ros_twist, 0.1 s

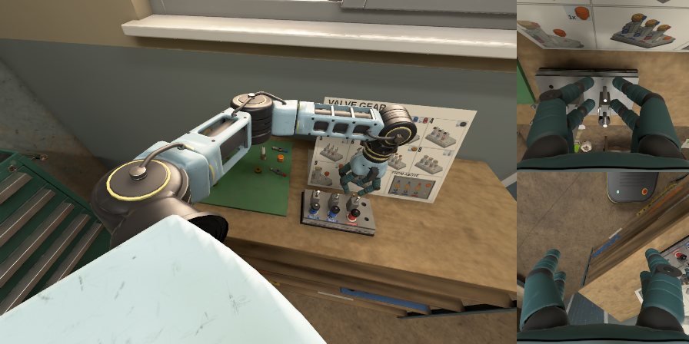R 376 -263 304, 0 0 -100, 0 100 0, 112, tips 19 -66 131, 19 66 131, -19 66 131, -19 -66 131. L 536 136 97, 0 0 -100, 65 -76 0, 24, tips 19 21 131, 19 -20 131, -19 -19 131, -19 19 131. Base. Head 51 50. Camera 102 59 566, 40 50 -77, 78 -63 0

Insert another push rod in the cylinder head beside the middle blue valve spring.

right_twist: {linear: {x: 0.001, y: -0.004, z: -0.001}, angular: {x: 0.00, y: 0.00, z: 0.00}}
right_gripper: {position: 0.112}
right_thumb: {thumb_x: 0.000, thumb_y: 0.000, thumb_z: 0.000}
right_index: {index_x: 0.000, index_y: 0.000, index_z: 0.000}
right_middle: {middle_x: 0.000, middle_y: 0.000, middle_z: 0.000}
right_ring: {ring_x: 0.000, ring_y: 0.000, ring_z: 0.000}
left_twist: {linear: {x: -0.077, y: 0.207, z: 0.036}, angular: {x: 0.05, y: 0.05, z: 0.98}}
left_gripper: {position: 0.024}
left_thumb: {thumb_x: 0.000, thumb_y: 0.000, thumb_z: 0.000}
left_index: {index_x: 0.000, index_y: 0.000, index_z: 0.000}
left_middle: {middle_x: 0.000, middle_y: 0.000, middle_z: 0.000}
left_ring: {ring_x: 0.000, ring_y: 0.013, ring_z: 0.003}
cmd_vel: {linear: {x: 0.000, y: 0.000}, angular: {z: 0.00}}
head: {pan: 0.00, tilt: 0.00}
